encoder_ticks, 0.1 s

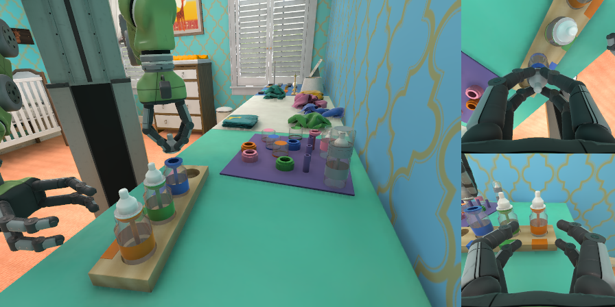R joints -1 -13 37 48 -107 67 145, 551 19 96, 51 85 -14, 86 -52 0, 61, tips 18 -38 147, 18 38 147, -18 38 147, -18 -38 147. L joints 1 -32 88 49 50 -135 136, 456 204 155, -1 0 -100, -5 -100 1, 5, tips 19 9 146, 18 -12 145, -18 -11 146, -18 10 145. Torso joints 718. Base. Camera 925 160 322, -85 33 -40, 38 92 -5
2041,1897,2473,2592,835,2815,3701,61,18,-38,147,18,38,147,-18,38,147,-18,-38,147,2060,1689,3053,2606,2621,516,3597,5,19,9,146,18,-12,145,-18,-11,146,-18,10,145,718,0,0,2048

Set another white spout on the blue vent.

2041,1897,2473,2592,835,2815,3701,61,18,-38,147,18,39,147,-18,39,147,-18,-39,147,2058,1680,3037,2629,2603,541,3582,3,18,9,146,18,-11,145,-18,-8,145,-18,9,145,718,0,0,2048
